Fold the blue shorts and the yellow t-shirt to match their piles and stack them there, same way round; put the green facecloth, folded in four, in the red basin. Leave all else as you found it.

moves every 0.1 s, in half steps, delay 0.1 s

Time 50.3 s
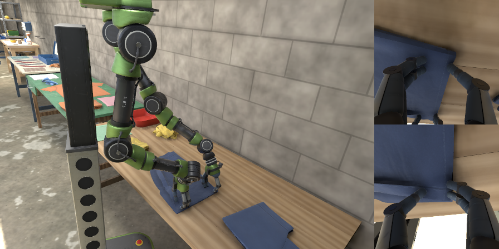C523 R505705485500600500561500421040t500471646i512528647m488528647e441610450 L546705518501600500567500426040t500529645i512472647m488472647e466599547

R498502500 L498502502
R498504500 L498506502
R498506502 L498506500
R498508502 L498508500
L498508500
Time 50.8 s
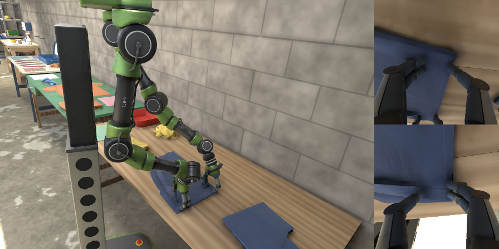C523 R505706485500600500561500421040t500471646i512528647m488528647e441610450 L546706518501600500567500426040t500529645i512472647m488472647e467598547

R498506500 L498508500
R498506500
Rt500503499i500497499m500497499 L496504501t500497499i500503499m500503499
Rt500510497i500492498m500492498 Lt500489497i500509498m500509498
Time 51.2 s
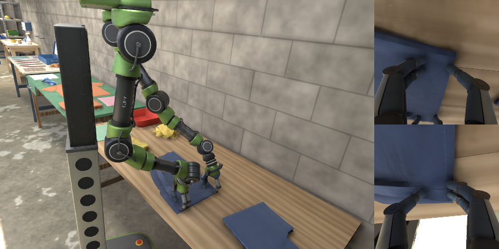C523 R505707485501600500561500421040t500471645i512528647m488528647e442610450 L546707518500600500567500426040t500529645i512471647m488471646e469597546

Rt500516495i500488497m500488497 L496502501t500482494i500515496m500515496
Rt500516495i500487497m500487497 Lt500481493i500516496m500516496
Rt500509498i500492499m500492499 Lt500489497i500511498m500511498
Rt500501501i500497500m500497500 L498500500t500498501i500504500m500504500
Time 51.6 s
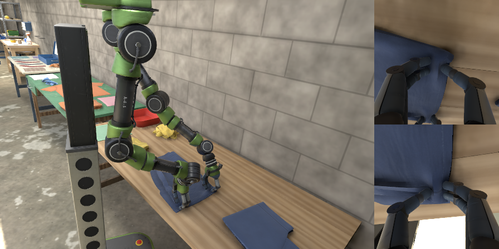C523 R505707485500600500561500421017t500484641i512518644m488518644e442611451 L546707518500600500567500426013t500513640i512483643m488483643e469597546

R496502499t500498502i500500501m500500501 L498500500t500504504i500499502m500499502
Rt500497503i500501502m500501502 L498502500t500505504i500498502m500498502
Rt500497502i500502502m500502502 L498504502t500504503i500498502m500498502
R498504500t500497502 L496506501t500503502
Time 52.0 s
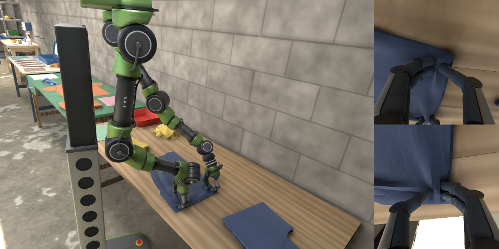C523 R505707485501600500561500421014t500485643i512515644m488516644e442610451 L546707518501600500567500426009t500513642i512487644m488486644e469597546

L496504501t500503502i500498502m500498502
hold
Rt500498501i500502501m500502501 Lt500504502i500497502m500497502
Rt500496501i500505501m500505501 L496502501t500507502i500494502m500494502
Rt500493501i500507501m500507501 Lt500510502i500491502m500491502
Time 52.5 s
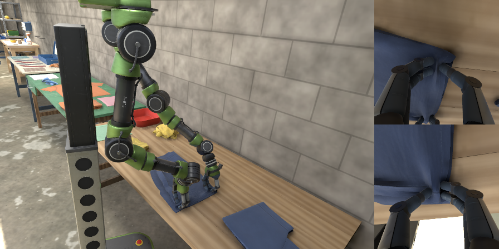C523 R505707485501600500561500421015t500483644i512516645m488516645e442610451 L546707518501600500567499426010t500514644i512487645m488486645e470596546

Rt500493501i500508501m500508501 Lt500510502i500490502m500491502
Rt500493501i500508502m500508502 Lt500510501i500490502m500490502
Rt500493501i500508502m500507502 Lt500509501i500490502m500491502
Ri500508502m500507502 Lt500509501i500491502m500491502
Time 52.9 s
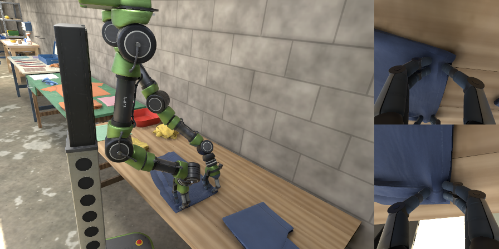C523 R505707485501600500561500421024t500479645i512519645m488520645e442611451 L547707518501600500567499426021t500520645i512481646m488481645e469597546

R498504500t500494501i500508502m500507502 L494504501t500507501i500491501m500491502
Rt500501500i500501501m500501501 L494502501t500499500i500500501m500499501
R498504500t500510498i500493499m500493499 Lt500491498i500506499m500505499
Rt500519493i500486496m500486496 Lt500483495i500513497m500512497
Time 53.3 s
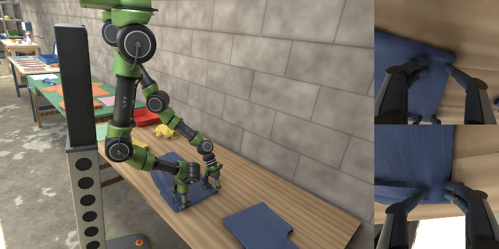C523 R505707485501600500561500421029t500475645i512522646m488522646e442611451 L547707518501600500567499426029t500525645i512478646m488478646e469597546

Rt500522491i500483495m500483495 Lt500480492i500516495m500515495
Rt500519491i500484494m500484494 L496502501t500481492i500516495m500516495
Rt500509497i500491498m500492498 L498502500t500491497i500509498m500509498
Rt500502501i500497500m500497500 Lt500500502i500502501m500503501
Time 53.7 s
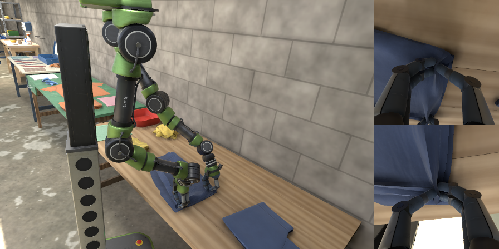C523 R505708485500600500561500421000t500493639i512509642m488509643e442611451 L546707518500600500567500426000t500506639i512492642m488491642e469597546

R496502499t500499502i500500501m500500501 L498502500t500503503i500500501m500500501
R498504500t500497503i500501502m500501502 Lt500504503i500499501m500499501
R498506500t500496503i500502502m500502502 Lt500504503i500498502m500498502
Rt500496503i500503502 Lt500504502i500497502
